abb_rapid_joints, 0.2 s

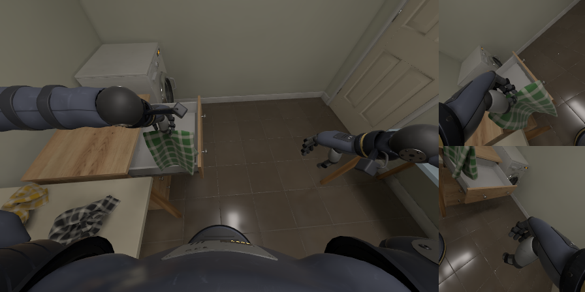R joints 37 105 -48 140 81 -38 14, 365 -308 1052, 0 0 -100, 86 51 0, 40, tips 14 19 124, 21 74 125, 4 75 125, -12 75 122, -28 77 109. L joints 105 55 -102 137 59 -80 87, 444 168 1092, 0 0 -100, -100 -1 0, 0, tips 17 -46 121, 23 -61 126, 4 -60 125, -13 -55 122, -28 -56 110. Torso joints 768. Base. Head 0 55. Camera 123 -1 1469, 57 0 -82, 0 -100 0
T_ROB_R: MoveAbsJ [36.6,104.6,-48.0,139.5,80.8,-38.1,14.2], vmax, fine, tool0;
T_ROB_R: g_MoveTo 40.3;
T_ROB_R: Set_thumb [14.5,19.1,124.1];
T_ROB_R: Set_index [21.1,74.2,125.3];
T_ROB_R: Set_middle [3.9,74.6,125.1];
T_ROB_R: Set_ring [-12.5,74.6,121.7];
T_ROB_R: Set_little [-27.7,76.9,109.4];
T_ROB_L: MoveAbsJ [105.2,54.9,-102.3,137.1,58.8,-79.9,87.2], vmax, fine, tool0;
T_ROB_L: g_MoveTo 0.0;
T_ROB_L: Set_thumb [17.3,-46.1,121.2];
T_ROB_L: Set_index [23.2,-60.7,125.6];
T_ROB_L: Set_middle [3.7,-59.7,125.1];
T_ROB_L: Set_ring [-12.7,-54.9,122.0];
T_ROB_L: Set_little [-27.6,-55.9,109.6];
Set_torso [768.2];
Set_base [0.0,0.0,0.0];
Set_head [0.0,55.0];

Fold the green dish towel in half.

T_ROB_R: MoveAbsJ [36.7,105.4,-48.4,140.0,80.9,-37.4,14.1], vmax, fine, tool0;
T_ROB_R: g_MoveTo 40.2;
T_ROB_R: Set_thumb [14.6,18.9,124.2];
T_ROB_R: Set_index [21.1,73.7,125.2];
T_ROB_R: Set_ring [-12.4,74.1,121.7];
T_ROB_R: Set_little [-27.7,76.6,109.4];
T_ROB_L: MoveAbsJ [105.4,55.0,-102.2,137.7,58.8,-80.3,87.5], vmax, fine, tool0;
T_ROB_L: Set_thumb [20.0,-74.8,104.0];
T_ROB_L: Set_index [19.9,-39.4,116.0];
T_ROB_L: Set_middle [4.6,-49.1,120.1];
T_ROB_L: Set_ring [-12.0,-54.5,122.0];
T_ROB_L: Set_little [-27.6,-55.8,109.6];
Set_base [45.9,0.3,0.7];
Set_head [-0.1,55.0];
